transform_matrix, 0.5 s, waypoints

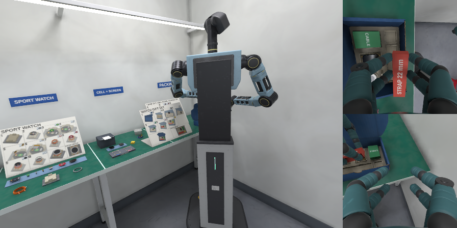R 507 -93 128, 70 33 -63, 53 -83 16, 38, tips 19 -28 131, 19 27 131, -19 27 131, -19 -27 131. L 510 49 96, -2 -32 -95, -64 -72 26, 23, tips 18 21 131, 19 -19 130, -19 -19 131, -19 20 130. Base. Camera -1067 14 506, 94 24 -23, 23 -97 -8
right matrix: 0.474 0.533 0.701 0.507 0.448 -0.831 0.329 -0.093 0.758 0.158 -0.633 0.128; gripper: 0.038; thumb: 0.019 -0.028 0.131; index: 0.019 0.027 0.131; middle: -0.019 0.027 0.131; ring: -0.019 -0.027 0.131
left matrix: 0.766 -0.643 -0.016 0.510 -0.613 -0.721 -0.323 0.049 0.196 0.257 -0.946 0.096; gripper: 0.023; thumb: 0.018 0.021 0.131; index: 0.019 -0.019 0.130; middle: -0.019 -0.019 0.131; ring: -0.019 0.020 0.130
base: 0.000 0.000 0.000

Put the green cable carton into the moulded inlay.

right matrix: 0.475 0.533 0.700 0.508 0.448 -0.831 0.328 -0.093 0.757 0.158 -0.634 0.128; gripper: 0.039; middle: -0.019 0.028 0.131; ring: -0.019 -0.028 0.131
left matrix: 0.774 -0.633 -0.023 0.516 -0.606 -0.731 -0.314 0.052 0.182 0.257 -0.949 0.057; gripper: 0.008; thumb: 0.019 0.015 0.129; index: 0.019 -0.009 0.127; middle: -0.019 -0.007 0.127; ring: -0.019 0.007 0.126
